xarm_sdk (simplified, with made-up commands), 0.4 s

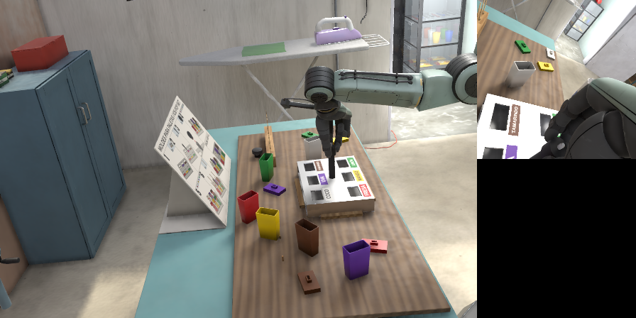R 573 -274 152, 0 0 -100, -63 -78 0, 18, tips 20 37 148, 31 74 150, 8 75 149, -13 51 68. Base. Camera 986 843 724, -12 -89 -44, -97 19 -12
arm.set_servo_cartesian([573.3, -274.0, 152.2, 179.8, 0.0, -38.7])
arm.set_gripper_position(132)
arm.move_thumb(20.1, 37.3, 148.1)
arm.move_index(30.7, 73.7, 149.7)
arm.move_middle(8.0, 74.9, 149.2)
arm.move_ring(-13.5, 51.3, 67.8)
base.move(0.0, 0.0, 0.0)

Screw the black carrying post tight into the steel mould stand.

arm.set_servo_cartesian([572.5, -273.2, 153.0, 179.9, 0.1, -38.4])
arm.set_gripper_position(151)
arm.move_thumb(20.0, 36.1, 148.3)
arm.move_index(30.7, 74.7, 149.7)
arm.move_middle(7.9, 76.1, 149.5)
arm.move_ring(-13.5, 50.5, 68.2)
base.move(0.1, 0.0, 0.0)
